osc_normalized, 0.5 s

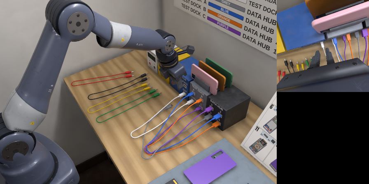R 645 -151 105, 28 -9 -96, -32 -95 0, 21. Camera -18 -600 771, 53 54 -66, 65 -75 -9

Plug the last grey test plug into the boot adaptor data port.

[-0.280, 0.050, -0.184, -0.006, 0.010, 0.033, 0.57]
